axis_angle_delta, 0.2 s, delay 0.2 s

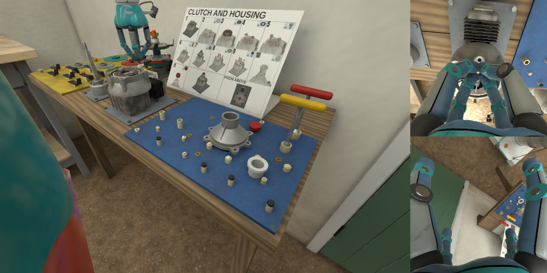R 383 -249 1301, 0 0 -100, 0 100 0, 126, tips 0 -73 123, 72 0 123, 0 72 123, -72 0 123. L 378 619 954, 0 2 -100, 86 -51 -1, 1, tips 0 7 123, 8 0 123, 0 -8 124, -7 0 123. Base. Head 47 37. Camera 135 64 1090, 54 58 -61, 73 -68 0

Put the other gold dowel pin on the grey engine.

right position: 0.0 0.0 0.0
left position: 0.0 -0.1 -0.9; rotation: 0.07 0.10 -0.99 0.2; gripper: 0.0; thumb: 0.0 -0.7 -0.4; index: -1.0 0.0 -0.6; middle: 0.0 1.3 -0.7; ring: 0.9 0.0 -0.5
base: 0.0 0.0 0.0
head: -0.1 -0.1
